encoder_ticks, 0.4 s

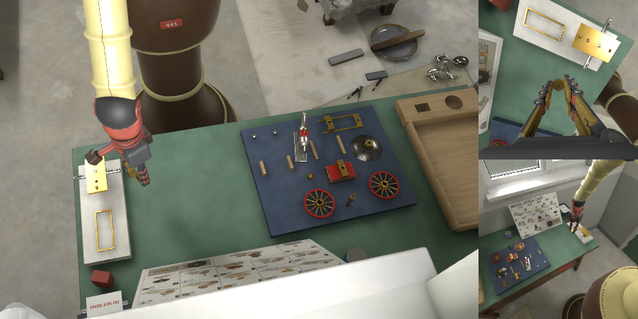R joints 16 40 33 80 1 27 -129, 613 -159 122, 0 1 -100, -92 -38 -1, 24. Torso joints 404. Camera 1151 -96 1126, -46 16 -88, 26 97 4
2225,2508,2419,2955,2061,2354,579,24,404

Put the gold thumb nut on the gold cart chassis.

2335,2485,2424,2974,2055,2361,309,12,404
